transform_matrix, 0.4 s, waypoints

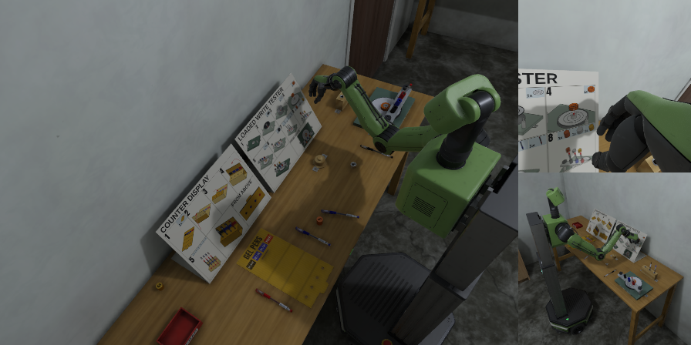R 663 -230 214, 23 21 -95, 83 -55 8, 24, tips 15 27 125, 24 66 126, 6 66 125, -10 40 66. Base. Camera -62 694 1294, 47 -37 -80, -72 -68 -11
matrix: 0.507 0.829 0.234 0.663 0.807 -0.553 0.209 -0.230 0.303 0.083 -0.949 0.214; gripper: 0.024; thumb: 0.015 0.027 0.125; index: 0.024 0.066 0.126; middle: 0.006 0.066 0.125; ring: -0.010 0.040 0.066
base: 0.000 0.000 0.000

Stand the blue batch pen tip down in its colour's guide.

matrix: 0.739 0.663 0.120 0.674 0.655 -0.749 0.102 -0.387 0.157 0.003 -0.988 0.202; gripper: 0.030; thumb: 0.015 0.024 0.125; index: 0.024 0.069 0.126; middle: 0.006 0.069 0.125
